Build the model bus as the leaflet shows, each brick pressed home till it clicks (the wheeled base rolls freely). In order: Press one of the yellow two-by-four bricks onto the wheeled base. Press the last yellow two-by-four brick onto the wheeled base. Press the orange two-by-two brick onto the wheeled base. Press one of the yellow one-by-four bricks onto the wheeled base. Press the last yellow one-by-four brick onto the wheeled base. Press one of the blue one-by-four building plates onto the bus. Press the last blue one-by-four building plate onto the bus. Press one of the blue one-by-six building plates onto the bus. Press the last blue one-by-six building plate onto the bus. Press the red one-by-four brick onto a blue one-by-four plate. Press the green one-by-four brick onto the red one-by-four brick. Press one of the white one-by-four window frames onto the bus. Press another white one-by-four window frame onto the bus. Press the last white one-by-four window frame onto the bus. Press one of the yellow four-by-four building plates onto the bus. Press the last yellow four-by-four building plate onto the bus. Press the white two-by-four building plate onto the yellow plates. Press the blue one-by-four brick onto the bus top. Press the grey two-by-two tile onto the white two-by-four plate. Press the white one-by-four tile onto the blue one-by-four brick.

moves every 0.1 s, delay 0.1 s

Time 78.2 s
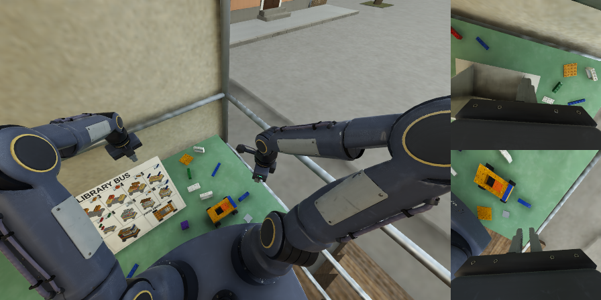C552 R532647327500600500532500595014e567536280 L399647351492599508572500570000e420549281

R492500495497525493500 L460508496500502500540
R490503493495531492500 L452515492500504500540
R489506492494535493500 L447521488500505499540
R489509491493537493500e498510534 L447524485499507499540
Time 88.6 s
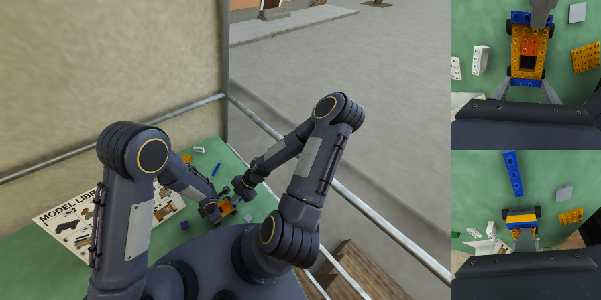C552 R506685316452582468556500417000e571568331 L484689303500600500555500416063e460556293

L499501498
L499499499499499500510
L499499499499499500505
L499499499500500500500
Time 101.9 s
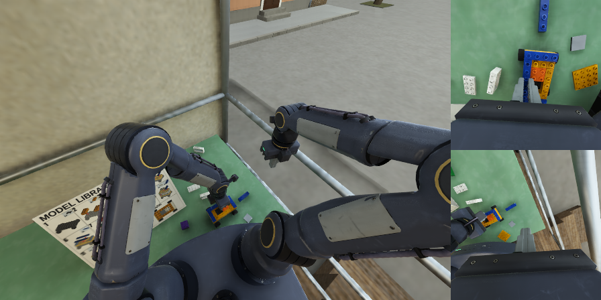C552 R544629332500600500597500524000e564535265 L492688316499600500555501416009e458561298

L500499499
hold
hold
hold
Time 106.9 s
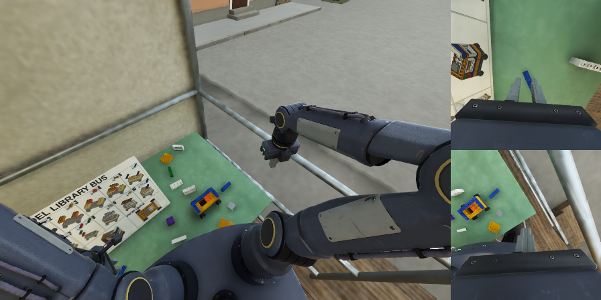C552 R544629332500600500597500524000e565535265 L397687255500600501577500436022e400551268

L492518477499468500500
L492521486500478500500
L493519492500489500500
L496511496
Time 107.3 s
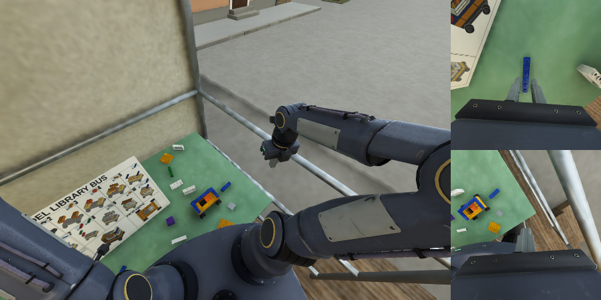C552 R544629332500600500597500524000e565535265 L394695246500600500596500470022e390561271

hold
hold
hold
L501500499
L502501500
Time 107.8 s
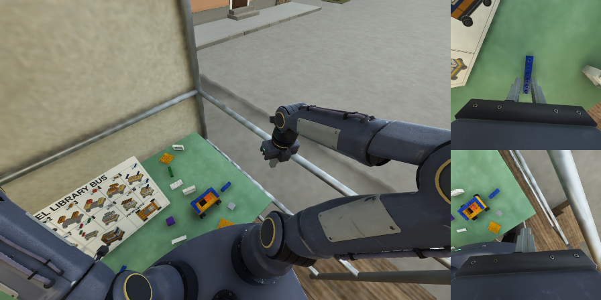C552 R544629332500600500597500524000e565535265 L393697245500600500596500472022e388565273

L504503502
L504504503
L502504502
L501505500
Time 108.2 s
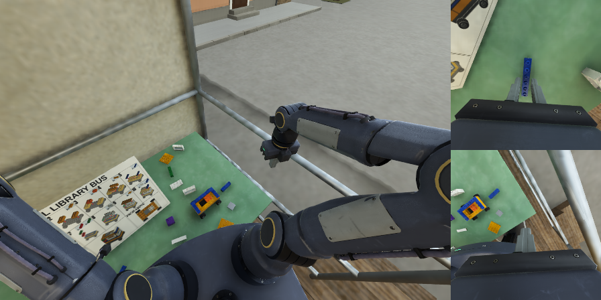C552 R544629332500600500597500524000e565535265 L394698246500600500596500472022e388567275

L501505499
L501504499
hold
hold
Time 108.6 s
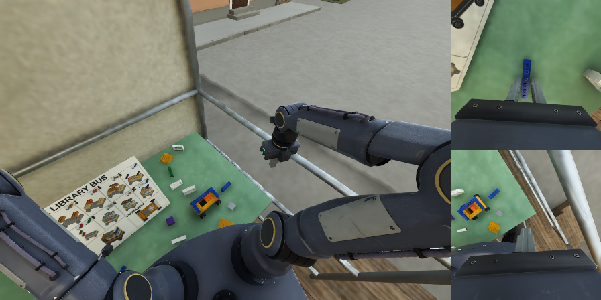C552 R544629332500600500597500524000e565535265 L394700246500600500596500472022e387570278

L500500499500500500478
hold
hold
L500499500
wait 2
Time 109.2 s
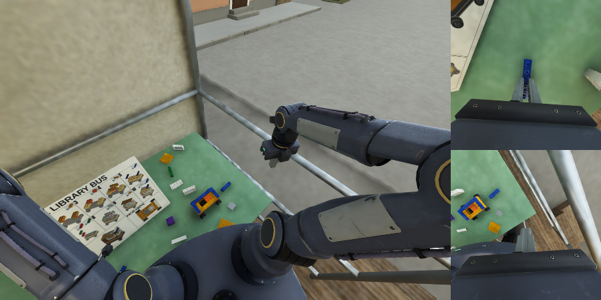C552 R544629332500600500597500524000e565535265 L394700246500600500596500472009e387571278

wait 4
L502500499
hold
hold
hold
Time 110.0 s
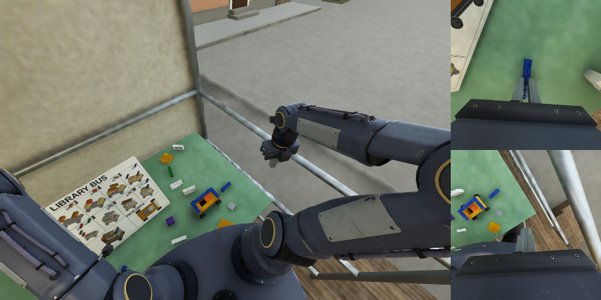C552 R544629332500600500597500524000e565535265 L394700246500600500596500472009e387571278

L501486500e508482490
L501474502
L502474503
L503482504500501500500
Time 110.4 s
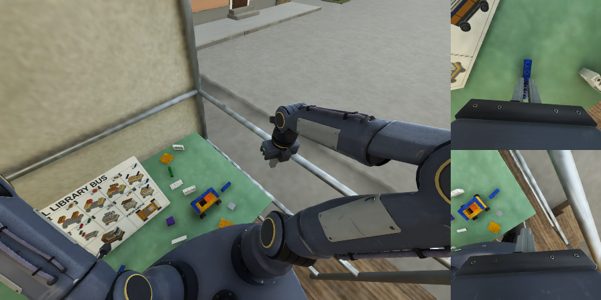C552 R544629331500600500597500524000e565535265 L395695247500600500596500472009e390563273

L503485505e513479482
L503485506e513480481
L505486506501501499500e508480469
L503486506501501500500e503481454
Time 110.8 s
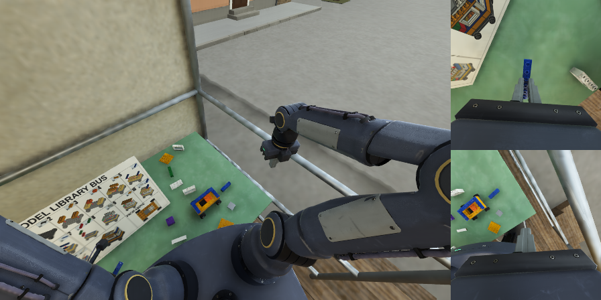C552 R544629332500600500597500524000e565535265 L396688249500600500596500471009e396553264

L499485505500501501500e502483444
L505478514500502501500e511482446
L515468529500505500500e525480457
L523464542500508500500
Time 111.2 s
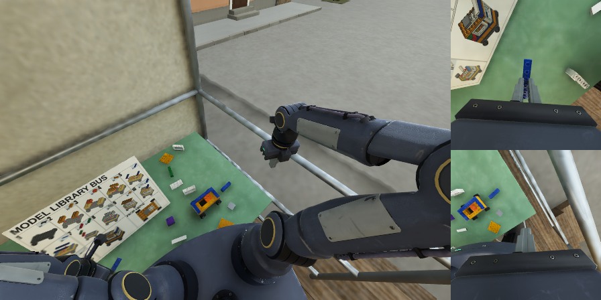C552 R544629332500600500597500524000e565535266 L397681253500600500595500469009e398545244

L529470547500509499500
L532478549500509499500
L536484549501509499500
L541489548501510499500
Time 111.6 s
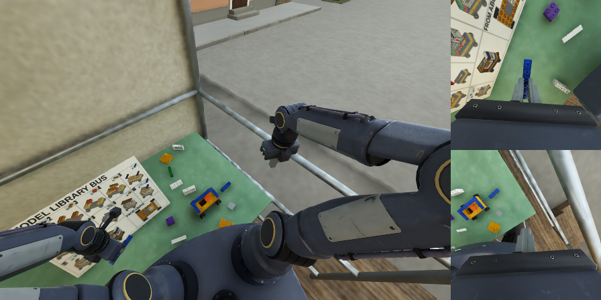C552 R544629332500600500597500524000e565535265 L407668272499600499591501458009e407539237

L543494544501509499500
L547497542500509499500
L549500538500509499500
L552503536500510499500
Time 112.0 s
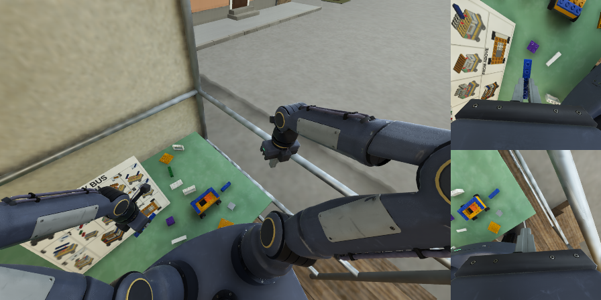C552 R544629332500600500597500524000e565535265 L425664291500600500584500446009e407541251

L553506532501509500500
L554508529501508500500
L555510526501508499500
L555513523500508499500
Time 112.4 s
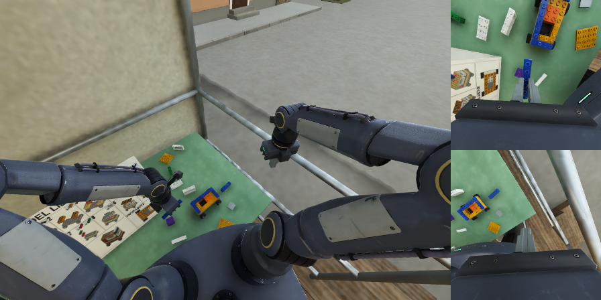C552 R544629331500600500597500524000e565535265 L448667305499600500576500435009e415545272

L555517520500508500500
L551521517501507500500
L543524513501506499500
L530524508501504499500
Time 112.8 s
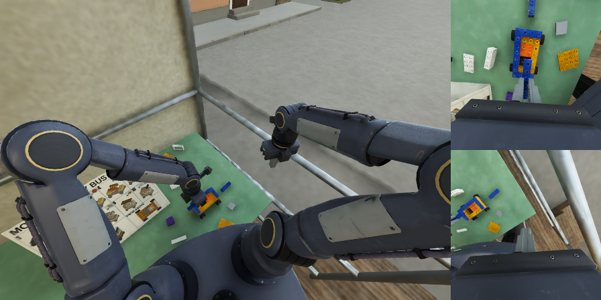C552 R544629331500600500597500524000e564535265 L471674314499600499569500427009e430553290

L516521504
L505515501
L500508499
L499503499
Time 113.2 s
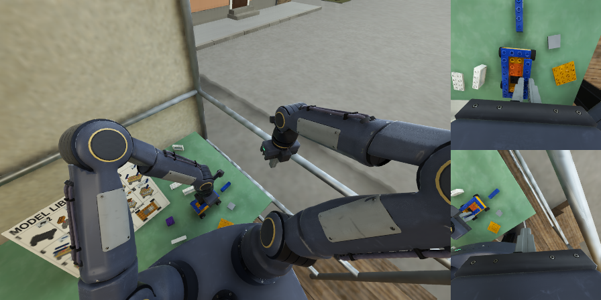C552 R544629331500600500597500524000e564535265 L479683316500600500566500425009e439559298

L500501499500501500500
hold
L499499499500500500500
L499499499
